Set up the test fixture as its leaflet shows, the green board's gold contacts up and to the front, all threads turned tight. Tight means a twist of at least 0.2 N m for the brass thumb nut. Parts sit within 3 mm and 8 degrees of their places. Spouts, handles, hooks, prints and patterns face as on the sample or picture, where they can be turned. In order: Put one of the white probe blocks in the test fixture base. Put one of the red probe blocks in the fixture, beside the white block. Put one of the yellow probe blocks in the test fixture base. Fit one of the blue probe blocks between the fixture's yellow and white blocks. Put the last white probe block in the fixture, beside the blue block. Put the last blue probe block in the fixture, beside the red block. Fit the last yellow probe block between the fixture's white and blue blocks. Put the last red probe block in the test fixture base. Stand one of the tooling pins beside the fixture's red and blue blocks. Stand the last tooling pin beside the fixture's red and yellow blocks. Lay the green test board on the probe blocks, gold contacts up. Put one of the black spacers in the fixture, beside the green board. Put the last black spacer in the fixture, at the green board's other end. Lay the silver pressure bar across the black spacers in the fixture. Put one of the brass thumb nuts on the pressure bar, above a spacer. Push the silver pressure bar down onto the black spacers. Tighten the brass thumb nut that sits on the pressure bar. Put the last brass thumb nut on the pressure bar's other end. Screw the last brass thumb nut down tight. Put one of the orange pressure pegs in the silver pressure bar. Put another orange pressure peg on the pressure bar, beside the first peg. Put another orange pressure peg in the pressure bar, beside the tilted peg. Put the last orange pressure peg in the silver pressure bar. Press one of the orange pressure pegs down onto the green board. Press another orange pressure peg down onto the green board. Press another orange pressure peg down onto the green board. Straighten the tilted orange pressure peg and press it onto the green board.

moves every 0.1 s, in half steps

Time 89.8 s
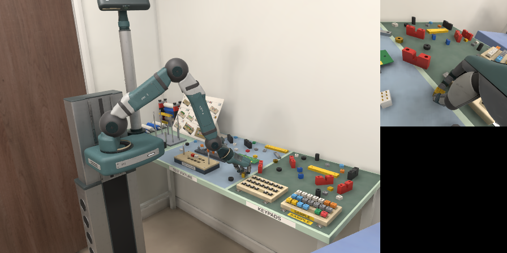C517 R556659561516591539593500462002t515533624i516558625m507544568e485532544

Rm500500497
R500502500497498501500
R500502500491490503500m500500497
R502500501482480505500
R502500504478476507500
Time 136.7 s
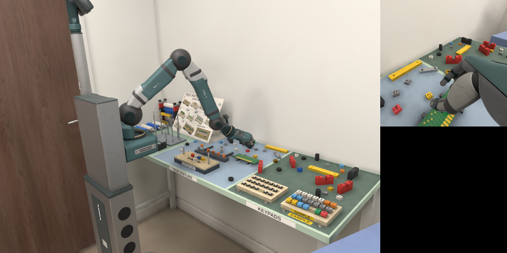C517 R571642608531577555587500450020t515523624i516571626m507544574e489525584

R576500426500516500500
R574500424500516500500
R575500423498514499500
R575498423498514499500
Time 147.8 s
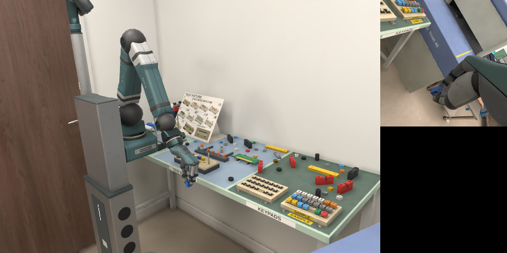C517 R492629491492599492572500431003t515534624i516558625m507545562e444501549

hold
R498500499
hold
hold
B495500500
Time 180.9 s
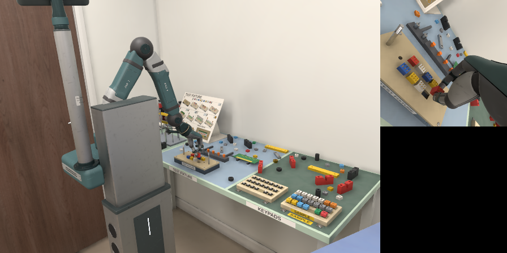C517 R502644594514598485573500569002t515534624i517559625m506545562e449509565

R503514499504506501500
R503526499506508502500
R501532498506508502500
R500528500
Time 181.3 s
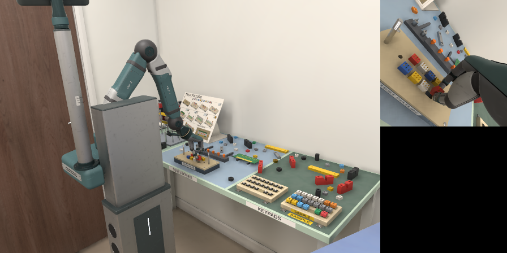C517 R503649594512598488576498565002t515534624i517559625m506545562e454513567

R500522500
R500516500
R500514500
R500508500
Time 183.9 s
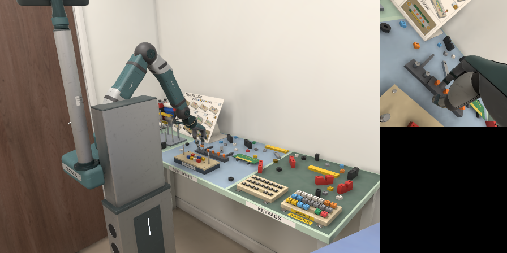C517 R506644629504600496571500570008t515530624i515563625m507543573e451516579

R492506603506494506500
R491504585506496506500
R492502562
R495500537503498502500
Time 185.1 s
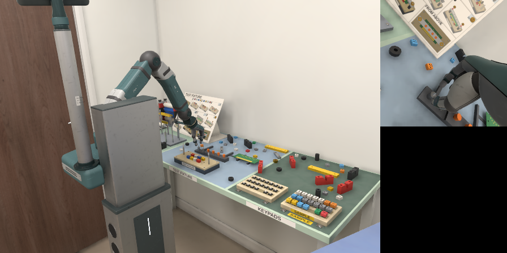C517 R504652649500600499569501573013t515527624i515567625m507543574e453525590

R500540500
R500528500
R500514500
R500504500
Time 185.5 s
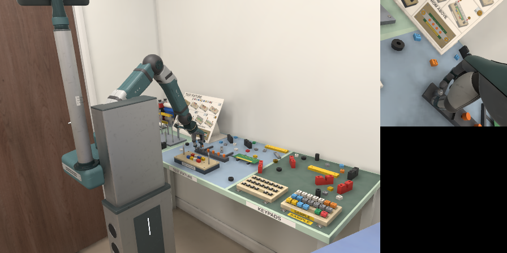C517 R504657649500600500569500573014t515526624i515567625m507543574e455529592

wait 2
R501500498t501506500i500496500
R501500498501500498500
Rt500506500i500495500
R500500500t500505500i500495500
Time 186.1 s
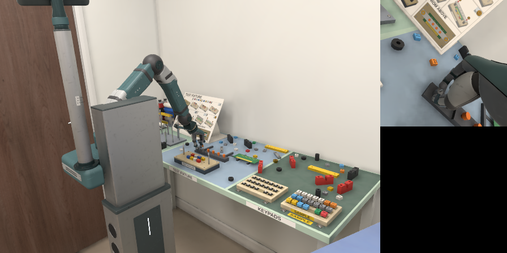C517 R504657649500600500569500573006t515532624i515563625m507543574e455529592

Rt499504500i500495500
Rt500505500i501495500
Rt500502499i500498499
R500498500t501507497i501493497m500500498
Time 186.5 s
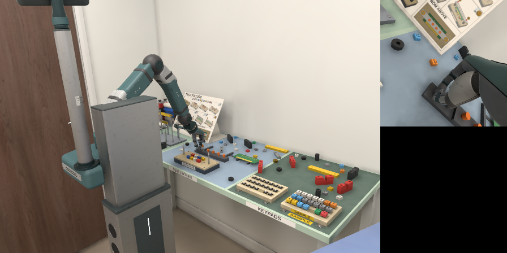C517 R504657649501600500569500573002t515534625i516560626m507543574e455529592

R500486500t502512496i502489496m500500497
R499468497t501513496i502488496m500500497
R493444486500502500500m500500497
R487432470m500500497
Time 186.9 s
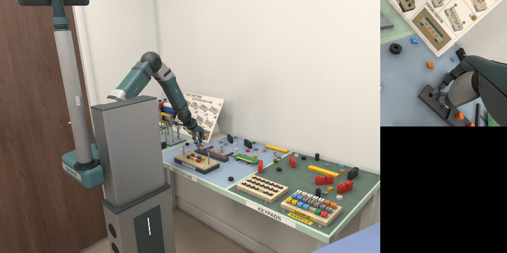C517 R504651648500600500569500572001t515536624i516559625m507543571e453524589

R476436446500506500500m500500497
R467452423499508502500m500500497
R462472410499508502500
R459490406500510500500m500500497
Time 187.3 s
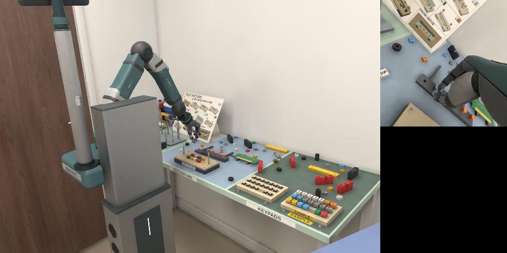C517 R498640633500600500573499569001t515536624i516559625m507544567e445513578

R459502410500510500500
R462506420499508502500m500500497
R473512446497504501500
R487518470
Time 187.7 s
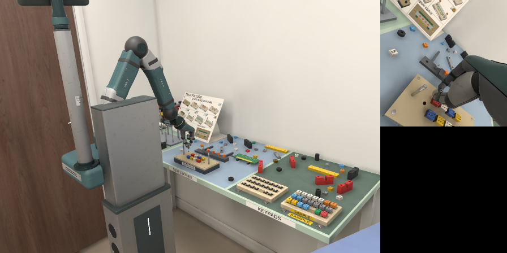C517 R490641617501600501576499565001t515536624i516559625m507544564e442508572

R496516488499502502500m500501499
hold
R500500500500500500500
hold
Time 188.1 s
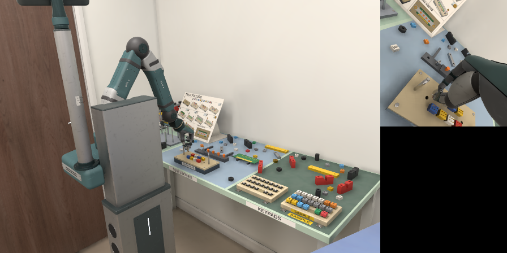C517 R489643616500600500577500564001t515536624i516559625m507545563e443509572

R500502500
R500516500
R498528499501502503500
R498532499
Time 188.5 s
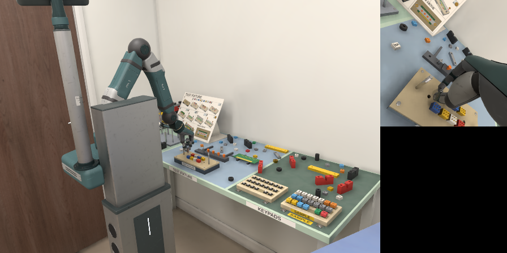C517 R489646615499600500577500564001t515536624i516559625m507545563e445511574

R500526500
R501520498
R501516498
R500510500
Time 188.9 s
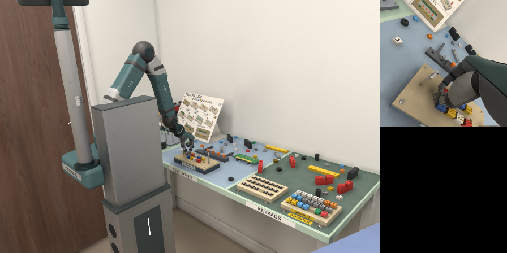C517 R489650615499600500577501563001t515536624i516559625m507545563e449514577

R498506499500500500500
hold
R500504500
Rt502515495i502485495
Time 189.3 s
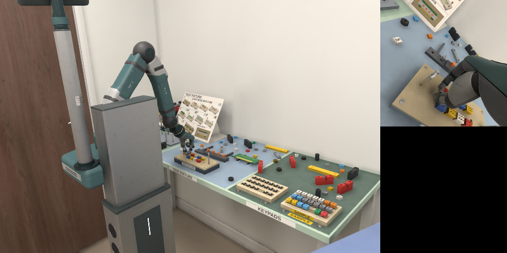C517 R489651615499600500578500563001t515536624i516559625m507545563e449514577

Rt503524490i504476490
Rt504528487i505473487
R498508499501498498500t504529486i505472486
R498512499
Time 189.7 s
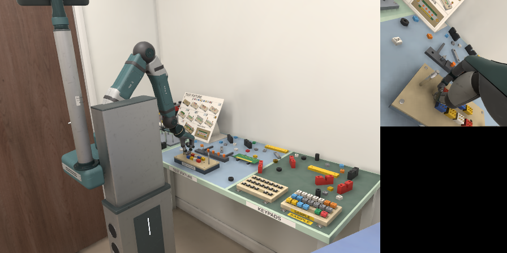C517 R489651615500600501577500563000t515537624i517559625m507545563e449514577

R498516499499498497500t505528487
R498518499501496496500
R497518501
R497520501499498497500
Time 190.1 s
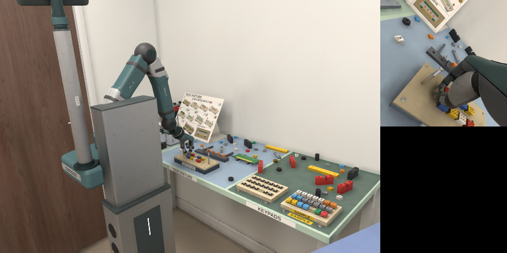C517 R489652615503600501576497565000t515536624i516558625m507545563e451516579

hold
R500518500
hold
hold
R500508500t501515495i502485495
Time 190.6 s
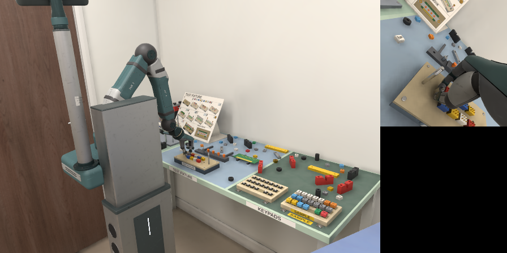C517 R489653615504600502576496565000t515536624i516558625m507545563e451516579

R500504500t500501500i500499500
R500504500t500498500i500502500
Rt500496500i500504500
R500502500500500500500t501492500i500507500m500500502
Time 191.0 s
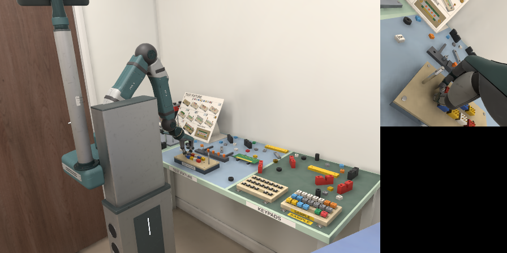C517 R489653615503600501576497565004t515533624i516561625m507545563e451516579

R500498500t500491500i499508500m500499505
R498486499t500492500i499504500m500499504
R502472501t500497500m499499507
R508456510t500501500m499500506
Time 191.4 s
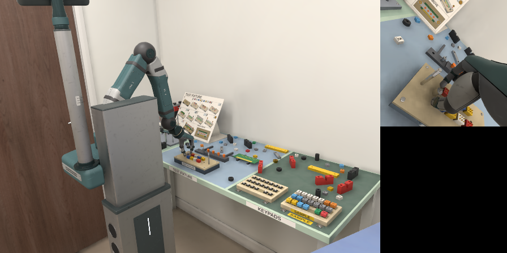C517 R489650615503600501576497565015t515525624i515568625m507543568e449514577

R516448520
R536462540499498502500
R553486561m500500502
R562502573498498503500
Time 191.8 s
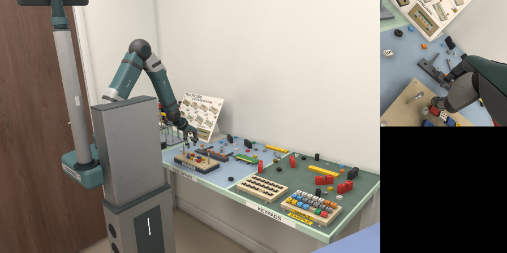C517 R496643624502600501575498566014t515526624i515568625m506543573e446512576

R562506573
R555504565499498502500
R547504560
R535504545500498500500
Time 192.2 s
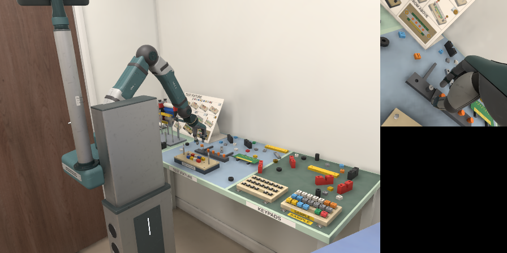C517 R508644638500600500574500567014t515526624i515568625m506543574e452519582

R523504530
R510502514
hold
hold
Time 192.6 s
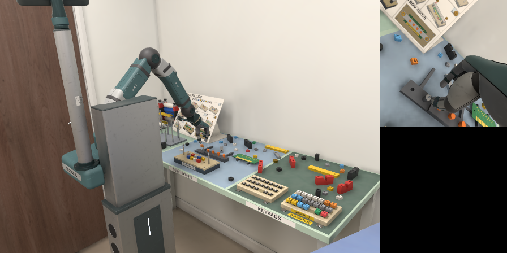C517 R511645642500600500573500568014t515526624i515568625m506543574e453521584

hold
R501514498
R501532498500502500500
R500544500
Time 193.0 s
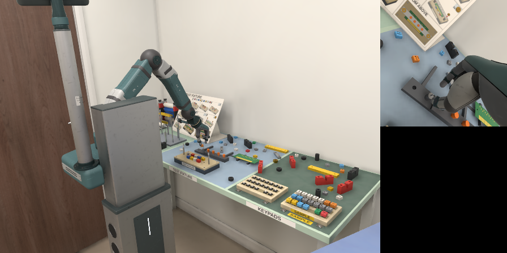C517 R511649642500600500574500567014t515526624i515568625m506543574e455523586

R500546500
R500540500
R500530500
R500516500
